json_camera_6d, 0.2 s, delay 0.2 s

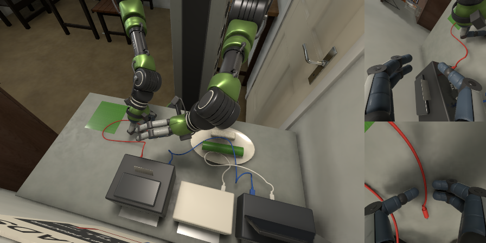R -165 29 744, 0 55 83, 66 -63 42, 23, tips 0 -20 128, 12 20 130, -12 20 130. L -106 40 513, -93 26 26, 30 16 94, 50, tips 0 34 145, 12 -33 146, -12 -33 147. Base. Camera 635, 0 -55 -83
{"right": {"position": [-0.165, 0.029, 0.744], "rotation": [-0.755, -0.545, 0.364, 0.655, -0.628, 0.419], "gripper": 0.023, "thumb": [0.000, -0.020, 0.128], "index": [0.012, 0.020, 0.130], "middle": [-0.012, 0.020, 0.130]}, "left": {"position": [-0.106, 0.040, 0.513], "rotation": [-0.203, -0.953, 0.227, 0.302, 0.159, 0.940], "gripper": 0.050, "thumb": [0.000, 0.034, 0.145], "index": [0.012, -0.033, 0.146], "middle": [-0.012, -0.033, 0.147]}, "base": [0.000, 0.000, 0.000]}

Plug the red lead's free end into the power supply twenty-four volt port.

{"right": {"position": [-0.165, 0.029, 0.745], "rotation": [-0.756, -0.544, 0.364, 0.655, -0.629, 0.420], "gripper": 0.013, "thumb": [0.000, -0.015, 0.129], "index": [0.012, 0.014, 0.130], "middle": [-0.012, 0.014, 0.130]}, "left": {"position": [-0.106, 0.040, 0.513], "rotation": [-0.203, -0.953, 0.226, 0.302, 0.159, 0.940], "gripper": 0.050, "thumb": [0.000, 0.035, 0.145], "index": [0.012, -0.033, 0.146], "middle": [-0.012, -0.033, 0.147]}, "base": [0.000, 0.000, 0.000]}
